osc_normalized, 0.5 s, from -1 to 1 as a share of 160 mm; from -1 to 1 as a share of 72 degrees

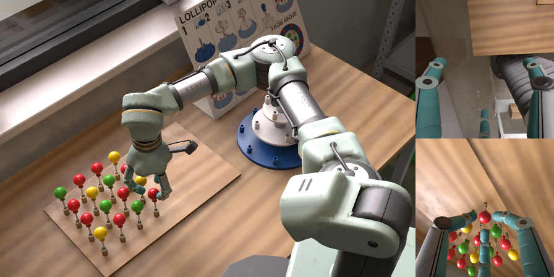R 443 -343 876, 0 -1 -100, 3 100 -1, 34, tips 0 -25 146, 22 13 147, -22 13 147. L 414 181 1103, 0 0 -100, 0 -100 0, 142, tips 0 82 147, 71 -41 147, -71 -41 147. Base. Camera 87 348 1887, 21 -64 -74, -95 -31 0

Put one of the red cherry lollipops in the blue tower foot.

[0.000, 0.001, -0.091, 0.003, -0.005, 0.000, 0.67, 0.000, 0.030, 0.004, -0.027, -0.016, 0.003, 0.025, -0.018, 0.003, 0.000, 0.000, 0.000, 0.000, 0.000, 0.000, -1.00, 0.000, 0.000, 0.000, 0.000, 0.000, 0.000, 0.000, 0.000, 0.000, 0.000, 0.000, 0.000]
